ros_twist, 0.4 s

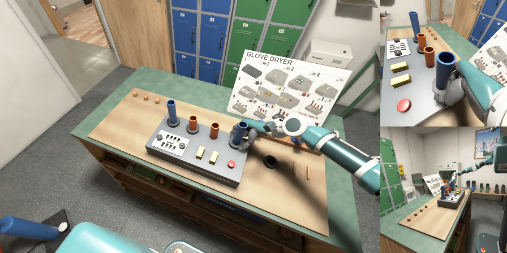R 535 9 96, -35 34 -87, 70 71 0, 35, tips 16 11 124, 16 76 126, 6 45 63, -10 42 56, -22 41 51. Base. Camera 123 26 663, 56 25 -79, 40 -92 0

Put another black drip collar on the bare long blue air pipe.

twist: {linear: {x: 0.000, y: 0.001, z: 0.043}, angular: {x: 0.00, y: 0.00, z: 0.00}}
gripper: {position: 0.045}
thumb: {thumb_x: 0.000, thumb_y: -0.018, thumb_z: 0.000}
index: {index_x: -0.001, index_y: 0.026, index_z: 0.000}
middle: {middle_x: 0.000, middle_y: 0.000, middle_z: 0.007}
ring: {ring_x: 0.001, ring_y: 0.000, ring_z: 0.006}
little: {little_x: -0.001, little_y: -0.002, little_z: 0.006}
cmd_vel: {linear: {x: 0.000, y: 0.000}, angular: {z: 0.000}}
